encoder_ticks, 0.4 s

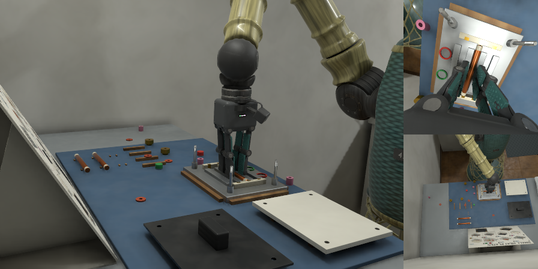R joints 153 21 22 122 -40 -46 -41, 604 -168 48, -1 0 -100, 99 -13 -1, 20. Torso joints 422. Base. Camera 1186 524 342, -56 -79 -24, -82 57 3
3794,2284,2294,3437,1598,1523,1584,20,422,0,0,2048

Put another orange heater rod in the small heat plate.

3810,2290,2299,3433,1608,1502,1577,16,422,0,0,2048
